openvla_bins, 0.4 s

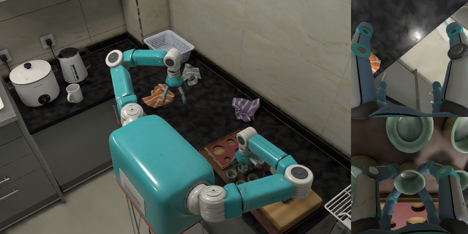R 317 238 1493, 6 72 69, -97 -13 22, 42, tips 0 -28 124, 27 0 124, 0 27 124, -27 0 124. L 1 -114 1596, 7 72 69, 59 53 -61, 126, tips 0 73 123, 73 0 123, 0 -73 123, -73 0 123. Base. Camera 1259, -7 -72 -69

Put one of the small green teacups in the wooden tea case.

128 128 128 128 128 128 50 128 134 126 120 128 124 128 121 124 136 128 124 128 128 128 128 128 128 255 128 128 128 128 128 128 128 128 128 128 128 128 128 128 128
